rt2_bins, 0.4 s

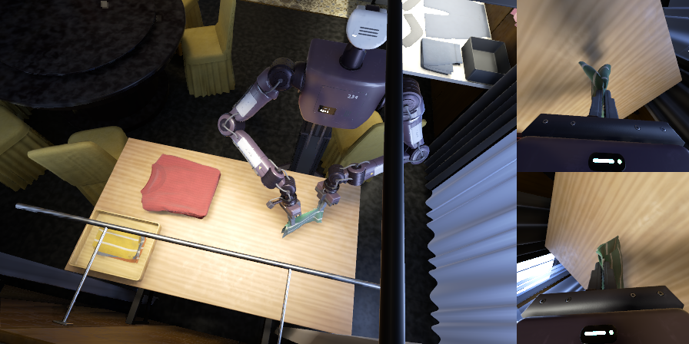R 466 -66 969, 41 27 -87, -67 -55 -49, 3. L 372 54 969, 40 -8 -91, 74 61 27, 4. Base. Camera 905 -188 2265, -45 -5 -89, -19 98 4

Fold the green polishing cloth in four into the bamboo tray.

0 131 123 141 139 116 91 244 151 133 141 150 109 93 243 128 128 128
